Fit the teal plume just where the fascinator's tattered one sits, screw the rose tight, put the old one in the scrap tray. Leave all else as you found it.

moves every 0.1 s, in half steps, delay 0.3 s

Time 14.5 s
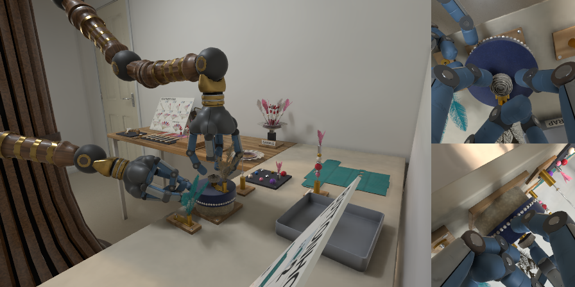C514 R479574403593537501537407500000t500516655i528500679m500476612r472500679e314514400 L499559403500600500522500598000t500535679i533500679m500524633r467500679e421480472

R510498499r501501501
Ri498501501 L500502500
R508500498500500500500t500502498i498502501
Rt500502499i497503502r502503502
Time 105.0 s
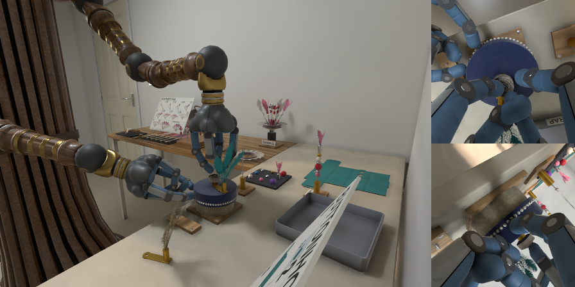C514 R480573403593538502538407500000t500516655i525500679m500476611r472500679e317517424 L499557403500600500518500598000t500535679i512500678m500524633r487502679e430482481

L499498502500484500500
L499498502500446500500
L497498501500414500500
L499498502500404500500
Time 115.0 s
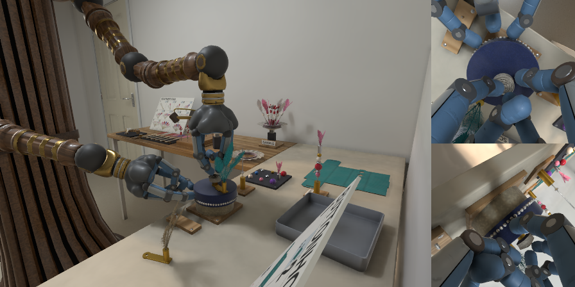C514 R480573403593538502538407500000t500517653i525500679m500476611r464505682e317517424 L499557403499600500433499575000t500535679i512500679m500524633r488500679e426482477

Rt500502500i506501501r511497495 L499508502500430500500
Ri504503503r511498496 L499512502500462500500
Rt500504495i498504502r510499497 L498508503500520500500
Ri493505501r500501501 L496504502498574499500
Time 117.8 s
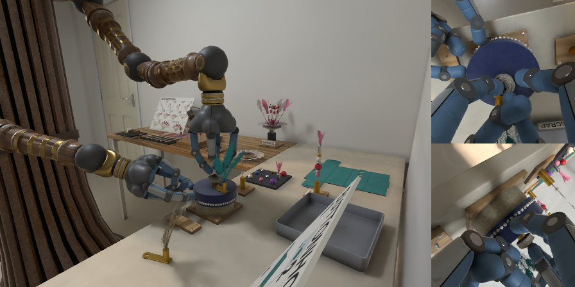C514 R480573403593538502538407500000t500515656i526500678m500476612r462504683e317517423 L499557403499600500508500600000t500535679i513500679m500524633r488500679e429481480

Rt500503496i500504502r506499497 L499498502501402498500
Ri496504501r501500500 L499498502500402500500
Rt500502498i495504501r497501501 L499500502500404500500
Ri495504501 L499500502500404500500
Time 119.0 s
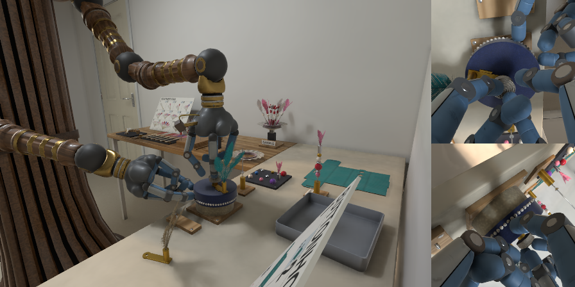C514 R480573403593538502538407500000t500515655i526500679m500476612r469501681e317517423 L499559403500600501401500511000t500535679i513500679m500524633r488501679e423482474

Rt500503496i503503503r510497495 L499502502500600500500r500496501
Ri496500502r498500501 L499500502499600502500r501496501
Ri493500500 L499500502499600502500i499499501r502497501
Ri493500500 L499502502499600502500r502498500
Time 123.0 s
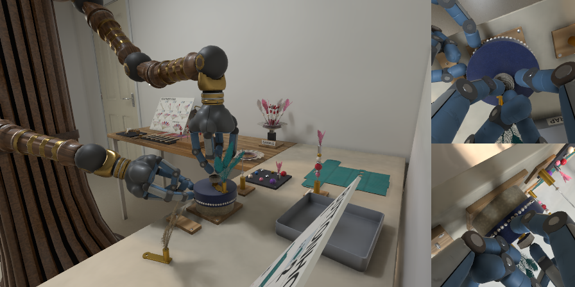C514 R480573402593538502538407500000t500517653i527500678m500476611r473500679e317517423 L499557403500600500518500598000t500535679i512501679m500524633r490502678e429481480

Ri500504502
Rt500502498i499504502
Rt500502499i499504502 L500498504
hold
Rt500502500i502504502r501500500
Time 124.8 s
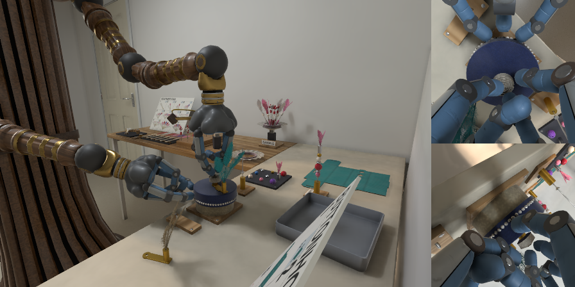C514 R480573402593538502538407500000t500517652i528500678m500476611r473500678e317517423 L499557403500600500421500561000t500535679i512500679m500524633r488500679e425482476

Rt500502499i502504502r500500501 L499514502500462500500
Rt500502500i505504502 L499510502500520500500
Rt500502500i507504501 L501502503500574500500
Rt500503498i508504501 L500502504500596500500
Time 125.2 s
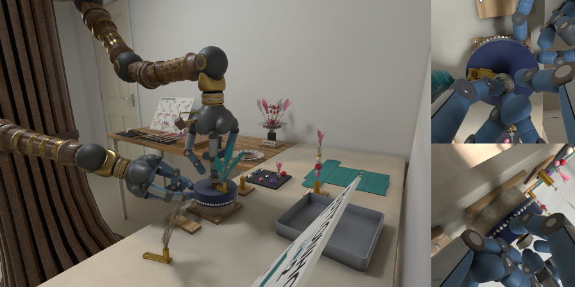C514 R480573403593538502538407500000t500517653i525500679m500476611r473500678e317517423 L499558403500600500400500498000t500535679i512500679m500524633r488500679e422482474

Rt500504495i508504501 L498502503500600500500i501502499
Rr500500499 L498502503499600502500r501498500
Rt500504495i505504503r499501499 L498500503499600502500i500504498r501497500
Rt500503496i500504502 L499500502500600500500i499502499r502496500
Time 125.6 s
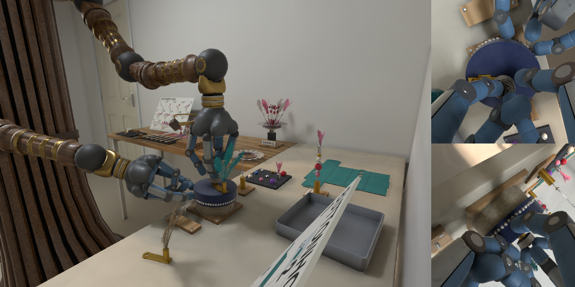C514 R480573402593538502538407500000t500515656i528500678m500476611r473500679e317517423 L499559403500600501407500538000t500535679i512499679m500524633r487501679e424482475

Ri495504501 L499500502500600500500i498501500r502496500
Ri493503500r500500501 L499500502499600502500i496499500r503497499
Ri493503500 L499500502499598502500i493498499r503499498
Ri494503500r502499501 L498500503499594502500i494498499r503501497
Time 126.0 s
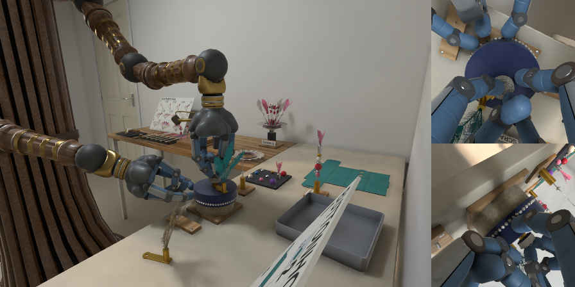C514 R480573402593538502538407500000t500517653i528500677m500476611r473500678e317517423 L499559403500600501459499591000t500535679i513502678m500524633r487500679e426482478

Rt500502499i496503501 L499494502500572500500i495500499r502502498
Ri498503501r504499500 L501488503500538500500
Rt500502499i501503500r504500498 L502488501500482500500i504503500r499501501
Rt500502500i503503500 L500494500500430500500i505502501r499500501
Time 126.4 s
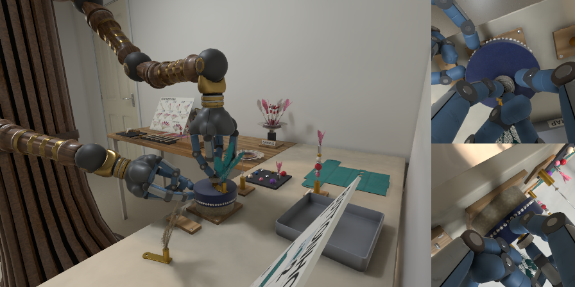C514 R480573403593538502538407500000t500517652i525500679m500476611r472500679e317517423 L499559403500600500533500594000t500535679i510498679m500524633r487499679e429481480

Ri505503499r502501497 L497498501500408500500
L497500501500406500500
Rt500504495i501500502r496501502 L499498502500408500500
Ri497500502r493502504 L498498503501408498500
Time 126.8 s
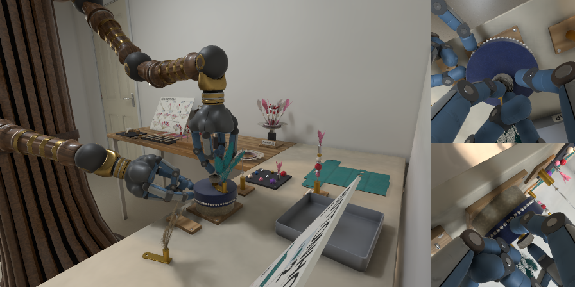C514 R480573403593538502538407500000t500516655i526500678m500476611r475499679e317517423 L499557403500600500524500597000t500535679i511500679m500524633r488500679e429481480

Ri493500500r492502504 L499498502501406498500
Rt500503496i494501501r492503504 L499500502500406500500
Ri496502501r495502502 L499500502500408500500
Ri499504502r499502501 L499500502500414500500
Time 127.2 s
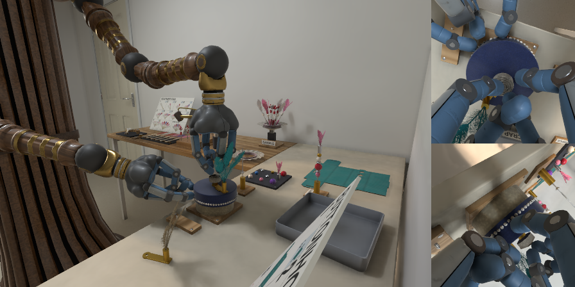C514 R480573403593538502538407500000t500516654i527499678m500476611r473499679e317517423 L499557403500600500454499589000t500535679i512500679m500524633r488500679e426482478

Ri504506502r505500497 L499498502500448500500
L499498502501484498500
Rt500502499i507503501r505498498
Ri508505500 L499500502500500500500
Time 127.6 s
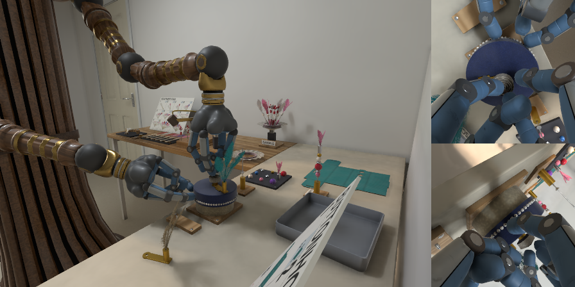C514 R480573403593538502538407500000t500517652i522498678m500476611r467502682e317517423 L499557403499600500407499537000t500535679i512500679m500524633r488500679e424482475

Rt500502499i508507500r501499500
Rt500502500i510510503 Li507500501r493500501
Ri509511504r499500500
Ri504511503 Li507500501r493500501
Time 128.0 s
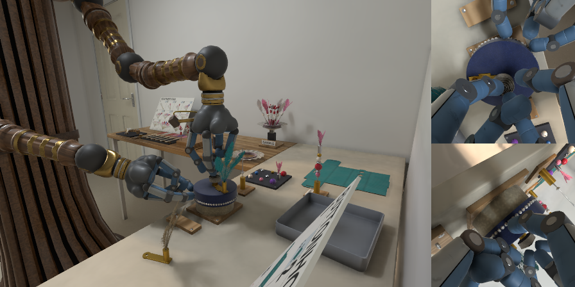C514 R480573402593538501538407500000t500517653i525498677m500476611r473500679e317517423 L499557403500600501405499530000t500535679i512500679m500524633r488500679e423482475

Rt500504495i499509502 Li507500500r493500500
Ri495507501 Li507500500r493500500
Rt500504495i493504500 Li507500500r493500500
Rt500503496i493502500 L499498502i507500500r493500500
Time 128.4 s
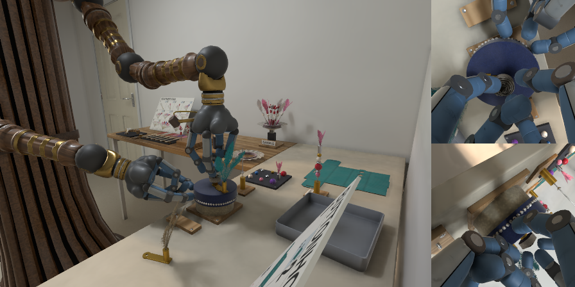C514 R480574402592538501538407500000t500515656i528502677m500476612r473500679e317517423 L499557403500600500405499530000t500535679i519500680m500524633r482500680e423482475

Ri496500501 Li507500500r493500500
Ri499498502 Li506500499r494500499
Ri503497502r501501500
Ri506497502 Lr498500500
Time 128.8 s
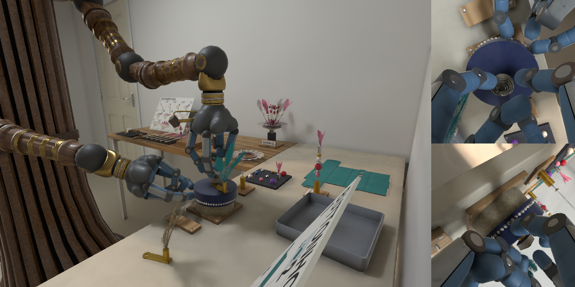C514 R480573403593538502538407500000t500517653i524502678m500476611r472500679e317517423 L499557403500600500405499530000t500535679i526500680m500524633r474500679e423482475

Rt500502499i509498502
Ri510499502
Rt500502499i509502502r499500500 L499500502500498500500
Rt500502500i507505503 L498510503498488499500
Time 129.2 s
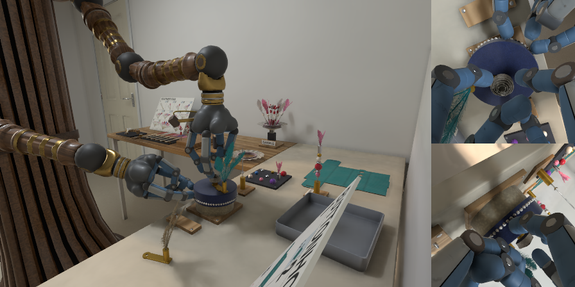C514 R480573403593538502538407500000t500517652i525499679m500476611r473500679e317517423 L499557403500600500405499530000t500535679i532500679m500524633r468500679e423482475

Ri504508503r498500501 L498520503498480499500
Ri499510502r499500500 L498524503500482500500
Rt500504495i495511501 L499520502500488500500
Ri494511500r501500500 L499510502
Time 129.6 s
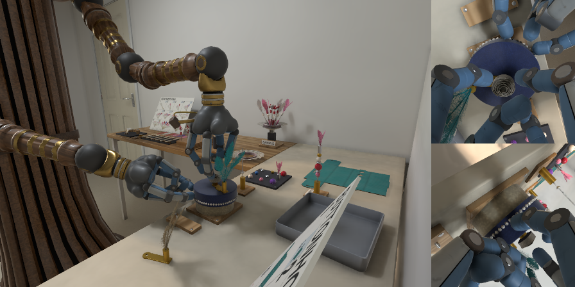C514 R480573402593538501538407500000t500516654i530497678m500476611r473500679e317517423 L499558403500600500403500526000t500535679i532500679m500524633r468500679e423482475

Rt500504495 L499502502
Rt500503496i497510500
Ri499509500
Ri501509500
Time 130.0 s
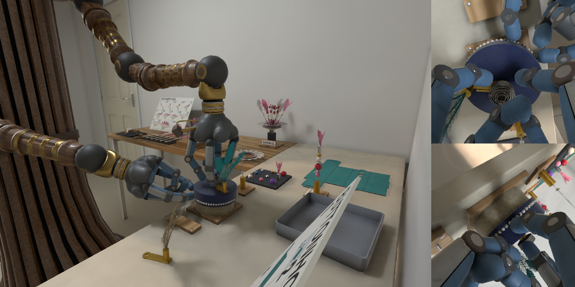C514 R480574403592538502538408500000t500516654i526500679m500476611r472500679e317517423 L499563403500600500401500516000t500535679i532500679m500524633r468500679e423482474

Ri503508500
Ri505508500 Li493500500r507500500
Rt500502499i506507500 Li485500493r515500493
Ri505507501r499500499 Li485500493r515500493
Rt500502499i504507502 Li485500492r515500492
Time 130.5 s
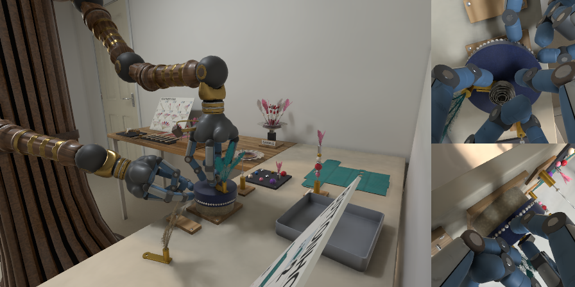C514 R480574403592538502538408500000t500517652i527500678m500476611r473500679e317517423 L499563403500600500401500517000t500535679i532500679m500524633r468500679e423482474

Rt500502500i500506502 Li486499492r514500492
Rt500502500i496506501r500500501
Rt500503498i493506500
Rt500504495i493506500
hold
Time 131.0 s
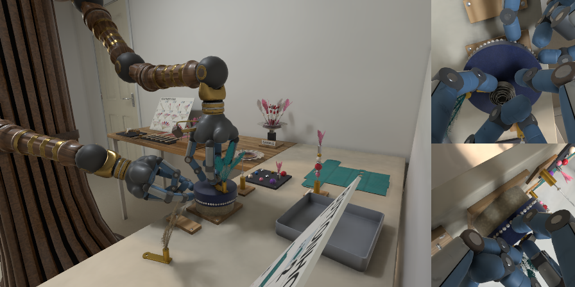C514 R480574402592538501538408500000t500516654i529500678m500476611r472500678e317517423 L499563403500600500401500517000t500535679i524500676m500524633r476500676e423482474

Rt500504495i496506501
Rt500503496i499505500r502500499
Ri501505500
Ri504505499r501500500
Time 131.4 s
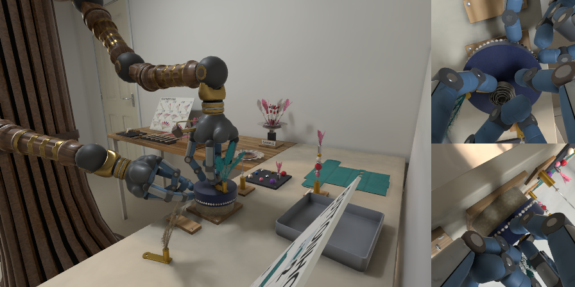C514 R480574403592538502538408500000t500517653i525500679m500476611r472500679e317517424 L499563403500600500401500517000t500535679i524500676m500524633r476500676e423482474

Ri505506499r499500500
Ri506506500
Rt500502499r497501501 L499494502
Ri503506503r496501502
Rt500502500i497506501 L499494502
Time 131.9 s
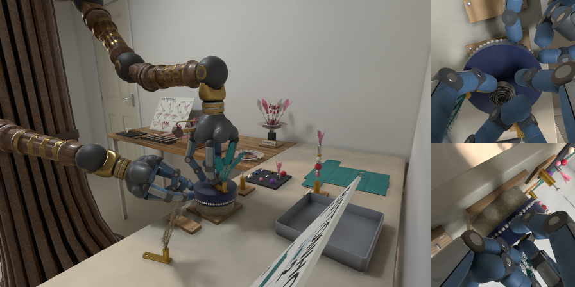C514 R480574402592538502538408500000t500517652i528500678m500476611r474500678e317517423 L499563403500600500401500517000t500535679i524500676m500524633r476500676e423482474

Ri493506500
Rt500502500i493506500r501500500
Rt500503498i493506500r503500499 L499494502500506500500
Rt500504495i494506500r506499497 L500494500500542500500
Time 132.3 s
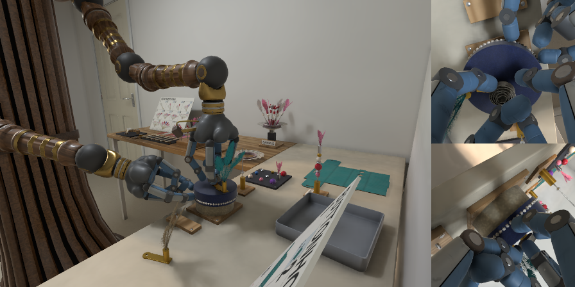C514 R480574402592538501538408500000t500516654i528500678m500476611r470500680e317517423 L499563403500600500401500517000t500535679i524500676m500524633r476500676e423482474

Rt500504495i496506501r508499496 L500494500500580500500
Rt500504495i498506501r508500496 L499494502500594500500
Rt500503496i501506500r503500499 L499494502500598500500
Ri504506499r497500501 L499496502500598500500
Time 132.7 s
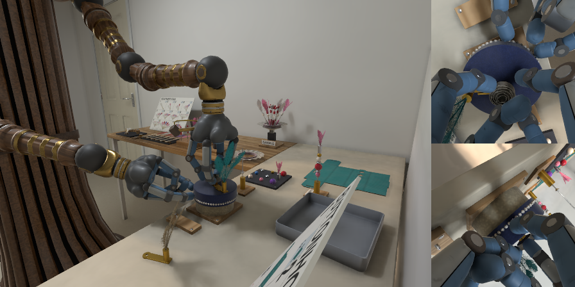C514 R480574403592538502538408500000t500516654i525500679m500476611r473500679e317517424 L499563403500600500408500539000t500535679i524498676m500524633r476502676e424482474

Ri507506499r495500502 L501496503499598502500
Ri507505499r493501503 L499494502499598502500
Ri506505501r491502505 L499494502498598499500
Rt500502499i503505503r491503504 L497496501498586499500
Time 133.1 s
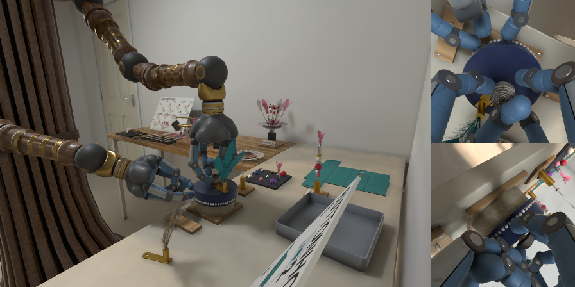C514 R480574403592538502538407500000t500517652i527500678m500476611r477499677e317517423 L499563403500600501459499591000t500535679i524495675m500524633r476505676e426482477

Ri495505501r492503503 L498500503500548500500
Rt500502500i493504501r498502501
Rt500502500i493504500r504499498
Rt500502500i493504500r508498497
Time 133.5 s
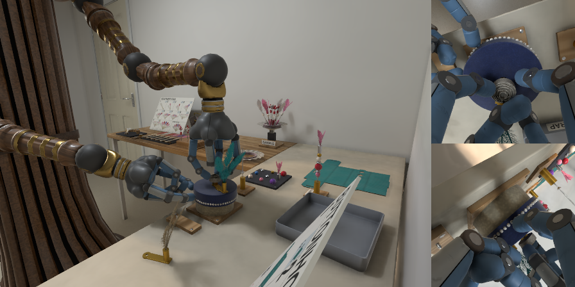C514 R480574402593538501538407500000t500517653i530500678m500476611r468501681e317517423 L499562402500600500525500597000t500535679i521493674m500524633r480505673e428482479

Rt500502500i494504500r511497495 Li507501500r493499500
Ri495504500 Li507502500
Rt500504495i497504500 Li507502499r493499499
Ri499504499 Li507501499r493499499
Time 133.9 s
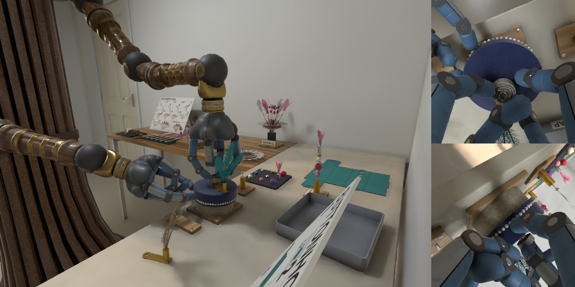C514 R480573403593538502538407500000t500515657i526500679m500476612r470500680e317517423 L499562402500600500527500596000t500535679i521493674m500524633r480505673e429481479

Ri502504499 Li508502503r490498503
Ri504504499 Li503503504r494497504
Ri504504499 Li499504503r500498503
Ri504504501 Li498503502r502498502
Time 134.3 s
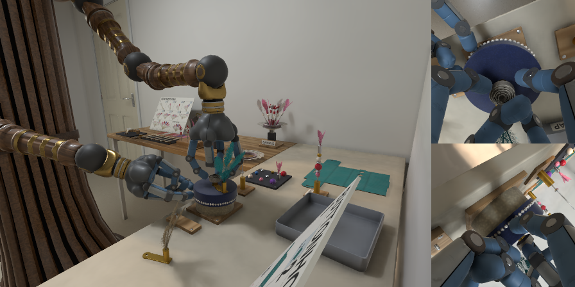C514 R480573403593538502538407500000t500516655i526500679m500476611r477499677e317517423 L499562403500600500527500596000t500535679i529495672m500524633r472503672e429481479

Rt500502498i502504502 Li500502502r501499502
Rt500502499i497504501 Li501501502r499499502
Rt500502498i493504500 Lr499500502
Rt500504495
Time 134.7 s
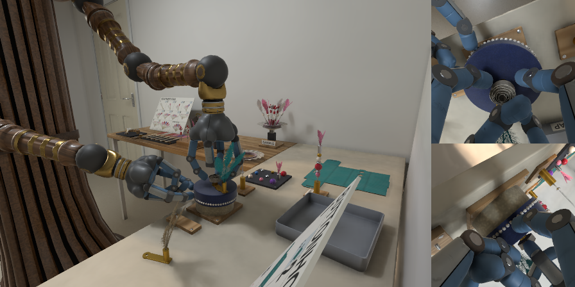C514 R480574402593538502538407500000t500516655i529500677m500476611r477499676e317517423 L499562403500600500527500596000t500535679i531499677m500524633r469501676e429481479

Ri493505500 Lr500500501
Rt500504495
Rt500503496i495505501
Ri497505501 L497500501
